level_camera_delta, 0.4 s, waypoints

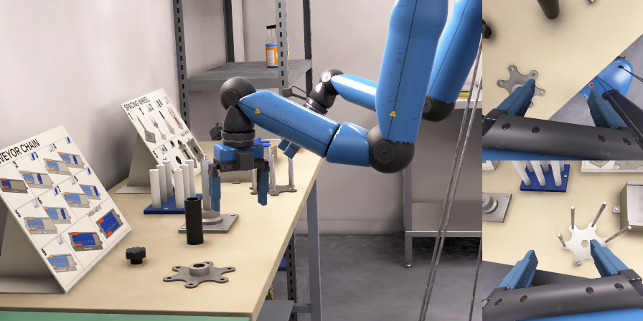R 106 390 2109, -60 80 -6, -10 0 99, 94. L -25 396 1574, -4 100 5, 93 2 37, 94. Base. Camera 517, -1 19 98, 100 5 0

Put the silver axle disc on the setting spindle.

R521484540500505500500 L500500500
